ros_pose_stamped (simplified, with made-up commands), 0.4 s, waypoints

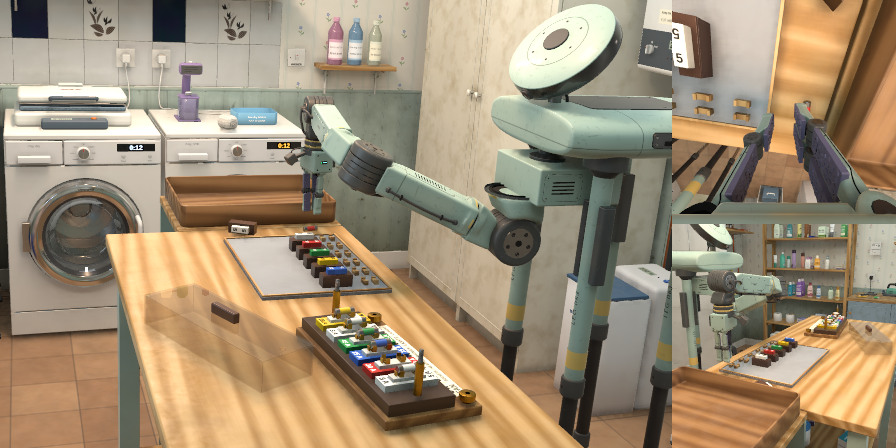R 552 -426 80, 0 1 -100, 18 -98 -1, 24. Base. Camera 1213 1740 708, -30 -91 -28, -95 30 6
pose: {position: {x: 0.5519, y: -0.4264, z: 0.0804}, orientation: {x: -0.996, y: -0.088, z: 0.002, w: 0.005}}
gripper: {position: 0.0240}
base: {forward: 0.0000, left: 0.0000, turn_left: 0.000}

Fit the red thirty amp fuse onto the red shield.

pose: {position: {x: 0.5472, y: -0.4657, z: 0.0482}, orientation: {x: -0.996, y: -0.090, z: 0.000, w: 0.000}}
